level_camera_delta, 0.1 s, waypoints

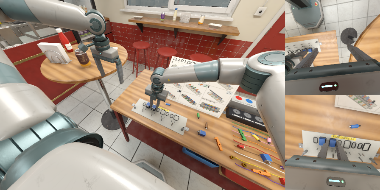R 81 547 379, 0 100 0, 88 0 -48, 31. L -177 344 443, 0 100 0, -88 0 48, 128. Base. Camera 574, 0 75 67, 100 0 0

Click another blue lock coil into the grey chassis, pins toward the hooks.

R500494499501500499500 L500500500500500500500 B500500500
